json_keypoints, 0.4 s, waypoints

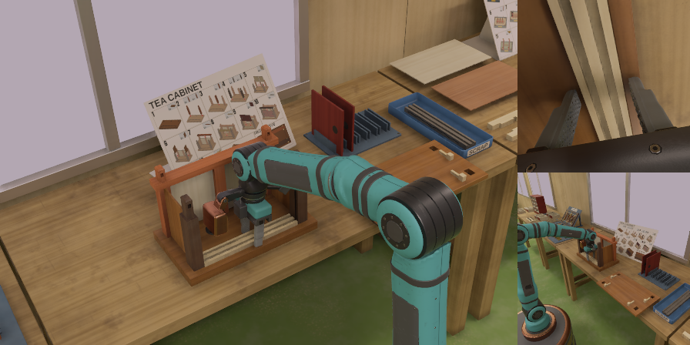R 614 147 840, -2 8 -100, -99 -16 1, 52. Base. Camera -668 596 2042, 75 -28 -59, -38 -92 -5
{"arm": {"points": [616.3, 136.7, 959.5, 649.7, 152.5, 839.7, 578.2, 140.9, 840.1]}, "base": [0.0, 0.0, 0.000]}

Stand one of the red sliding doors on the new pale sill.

{"arm": {"points": [613.2, 131.8, 1025.8, 635.0, 141.9, 906.1, 589.7, 141.2, 906.4]}, "base": [-0.2, 0.1, 0.000]}
